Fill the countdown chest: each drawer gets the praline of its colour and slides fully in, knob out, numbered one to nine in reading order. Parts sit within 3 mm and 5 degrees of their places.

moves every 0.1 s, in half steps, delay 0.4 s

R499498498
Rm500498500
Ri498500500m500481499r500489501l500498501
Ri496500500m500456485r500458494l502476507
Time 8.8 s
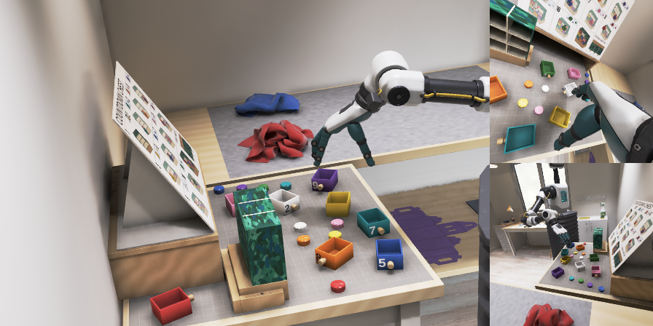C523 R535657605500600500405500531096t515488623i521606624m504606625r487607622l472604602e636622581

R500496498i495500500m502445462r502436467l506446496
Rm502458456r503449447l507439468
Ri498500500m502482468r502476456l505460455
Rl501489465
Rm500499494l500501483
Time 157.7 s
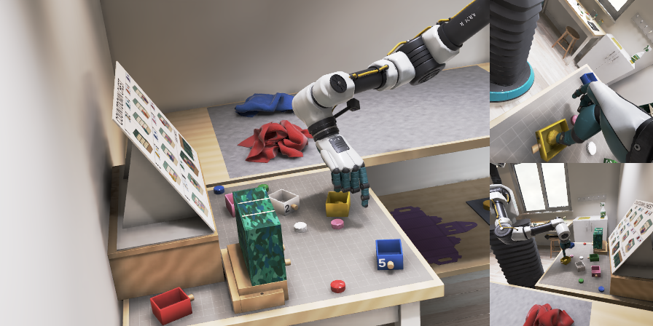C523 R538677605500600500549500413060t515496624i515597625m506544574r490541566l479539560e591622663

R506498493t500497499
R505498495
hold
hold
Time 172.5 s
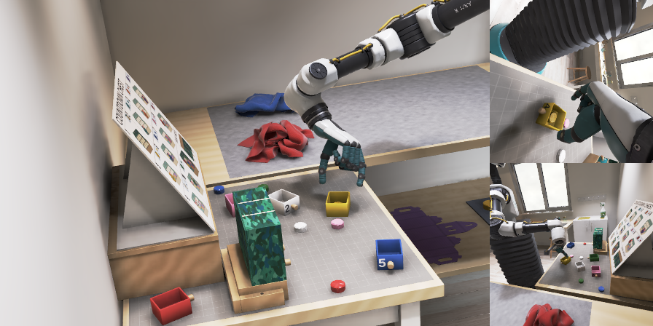C523 R534673619484586452595500468048t515503625i515589626m506544574r490540566l478539560e588608674

hold
R502496499500500500500t500502500
Rt500502500
Rt500499500
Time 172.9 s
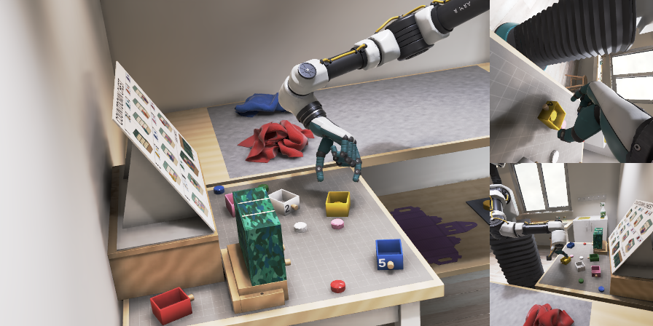C523 R533673621487583445597500477043t515506625i515585626m506544574r490540566l478539560e588609672

Rt500502500i500496500m500500498r500500498l501500498
Rt500499500i500499500m500500499r500500499l501500500
Rt500503500i500497500m500500498r500500498l501500499
Rt500500499i500500499m500500501r500500501l500500501
Rt500503500i500497500m500500499r500500499l500500499
Rt500500499i500503500m500500502r500500501l500500501
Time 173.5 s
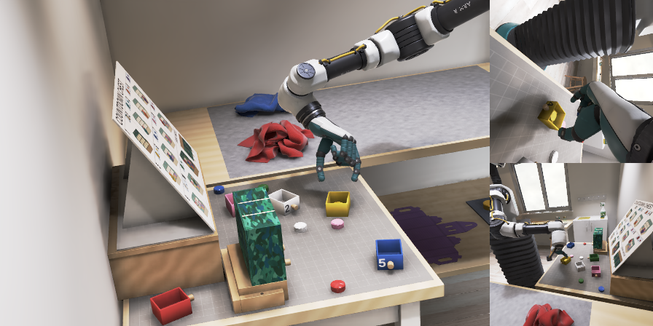C523 R533673621487583445597500477038t515510624i515581625m506544573r490540565l479539559e588609672

Rm500500501
Rt500499500
R502498499
R502512500
R500530502
R500546500
R500552498
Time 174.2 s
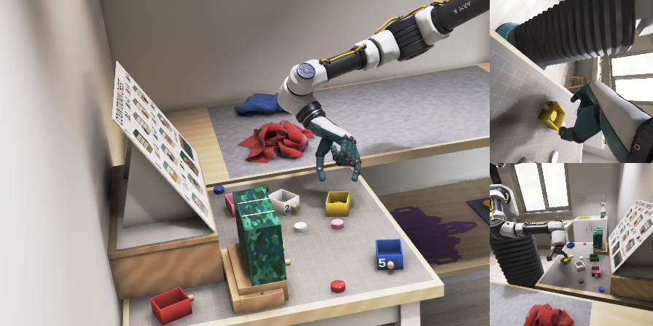C523 R533673621487583445597500477039t515509624i515584626m506543574r490540566l479539560e588609672

R502542499
R502526499
R502510500
hold
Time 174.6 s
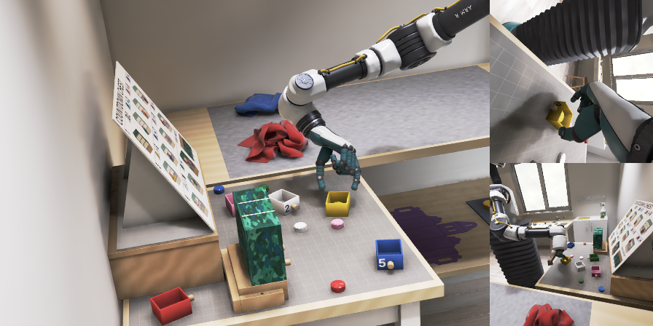C523 R533683621487582445597500477039t515509624i515584626m506544574r490540566l479539560e588616666

hold
Rt500505500i500495500
Ri500490500
Rt500505500i500495500
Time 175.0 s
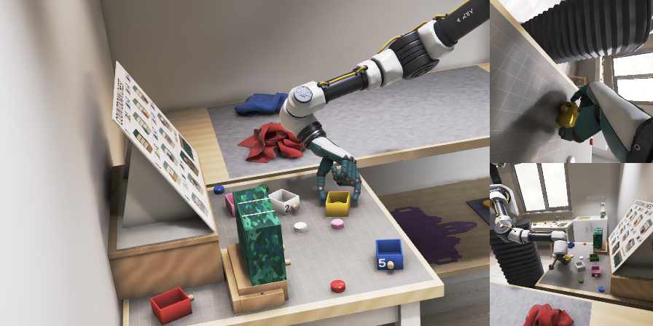C523 R533686621487583445597500477039t515509624i515584626m506544574r490540566l479539560e588618664

Rt500504500i500495500
Rt500499500i500498500
Rt500506500i500491499m500500499r500500499l500500499
Rt501513498i502485497m500500497r500500497l500500497
Rt501518497i502483496l501500497
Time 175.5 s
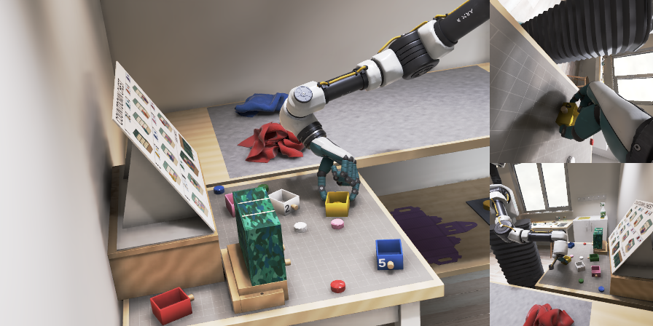C523 R533686621487583445597500477032t515514624i515577626m506543574r490540566l479539560e588618664

Rm500500497r500500497
Rt501519497i501483496m500500497r500500497l501501498
Rm500500497l501500498
Rm500500497r500500497l500500498
